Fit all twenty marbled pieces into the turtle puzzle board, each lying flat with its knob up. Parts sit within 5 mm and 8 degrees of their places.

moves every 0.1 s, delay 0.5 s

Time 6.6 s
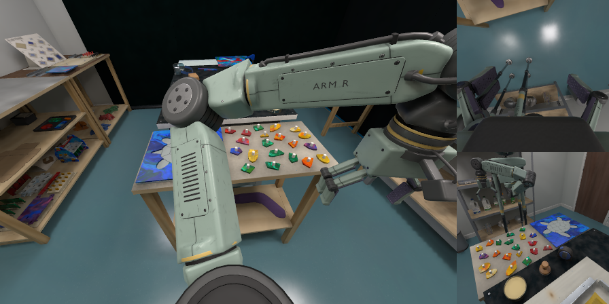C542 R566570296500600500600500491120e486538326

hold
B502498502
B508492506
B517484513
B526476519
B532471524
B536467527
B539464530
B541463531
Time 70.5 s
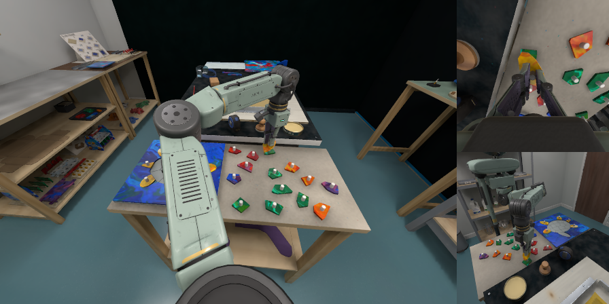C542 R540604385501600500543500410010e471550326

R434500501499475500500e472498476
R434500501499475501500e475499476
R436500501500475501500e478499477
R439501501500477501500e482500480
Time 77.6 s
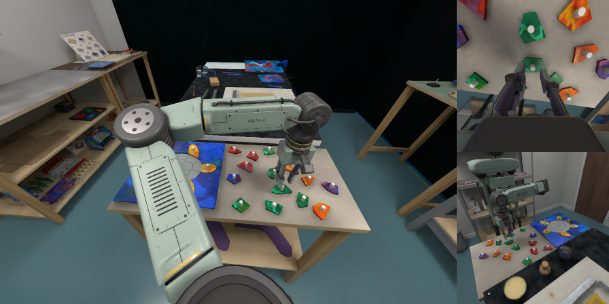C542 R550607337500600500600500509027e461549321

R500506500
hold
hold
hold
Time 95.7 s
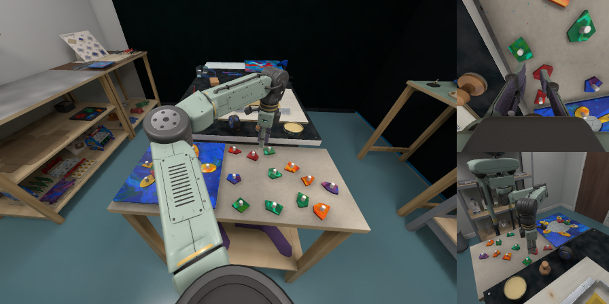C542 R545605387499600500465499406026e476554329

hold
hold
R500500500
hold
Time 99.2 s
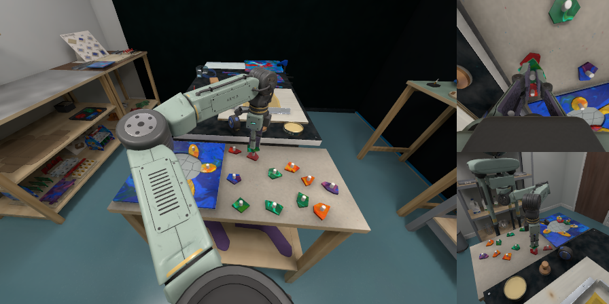C542 R522603377500600501455501411010e451553315

R436501473499508501500e470508451
R437501474499508500500e474509451
R438501475500508500500e479510453
R441501476500507501500e484502453
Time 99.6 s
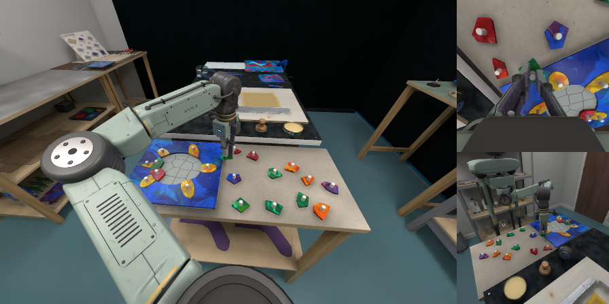C542 R495603366501600501444501417010e432556296

R452502480499506501500e492490462
R464501485499504501500e495492471
R479502491500502500500e497499484
R489502496500501500500
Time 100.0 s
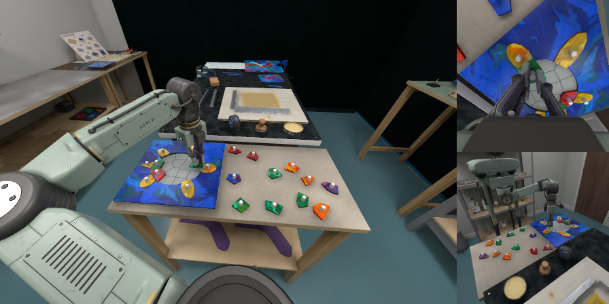C542 R468604355501600500435501424010e421560275

hold
R500501500
hold
R500500500
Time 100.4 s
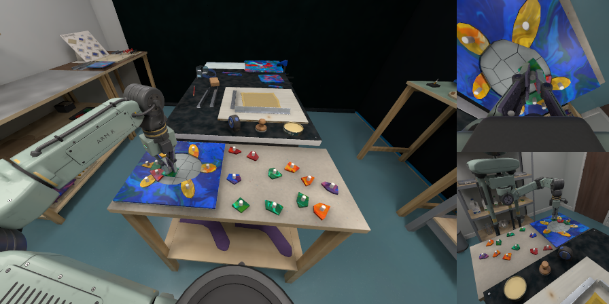C542 R449604347500600500429500429010e418558262

hold
hold
hold
R500504500500502500500
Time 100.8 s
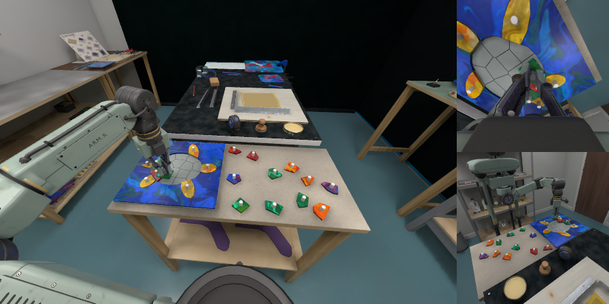C542 R447605346500600500429500430010e417558262

R500508500500503500500
R500512500
R499513500500501500500
R499512500
R500508500
R500506499
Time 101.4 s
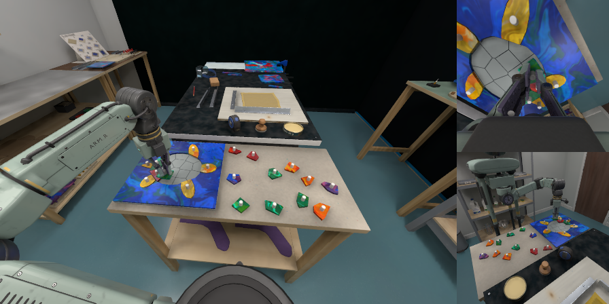C542 R447607346500600500427500432010e417559262

R499505499
R499503499
hold
hold
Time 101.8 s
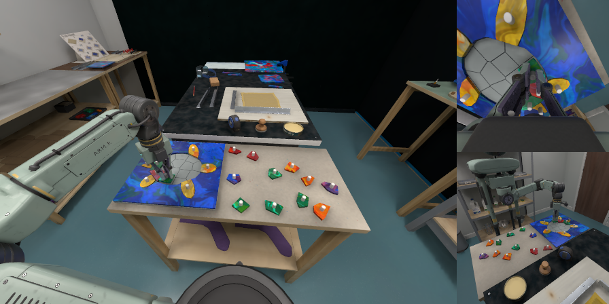C542 R447611346500600500427500432010e417562262

R500500500500500500510
hold
hold
hold
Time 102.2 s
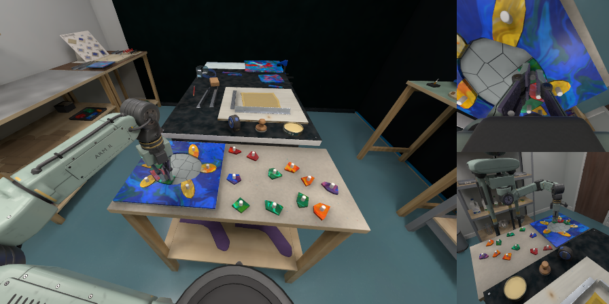C542 R447613346500600500427500432010e416563261

hold
hold
hold
R500498500
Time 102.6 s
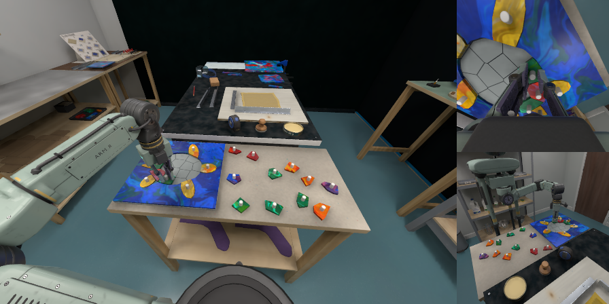C542 R447613346500600500427500432020e416563261

R500494500
R500489500e502491500
R500485500500500500507
R504485499500501500500
R510489498500504500500
R526492495500510500500
R542494491500516500500e503494509
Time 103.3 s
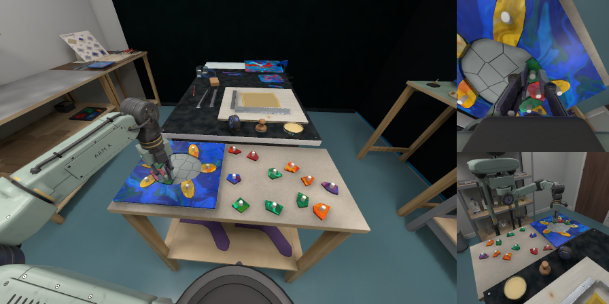C542 R447611346500600500427500432020e417562261

R555497488500521500500e504495514
R561499486500524500500e505497520
R566500486500525500500e507499528
R566500486499525500500e509498533
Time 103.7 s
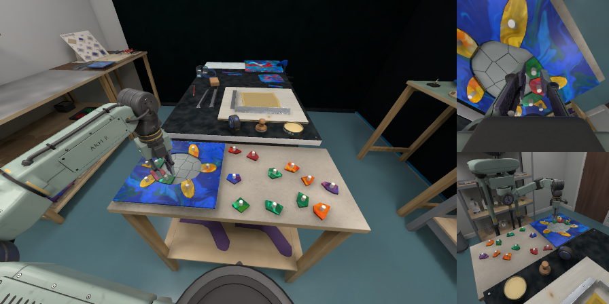C542 R450605345500600500424500435027e417559262

R566500486499525499500e514496538
R565500486500525499500e518495541
R566500485500526499500e523494545
R566500485500526499500e529494548
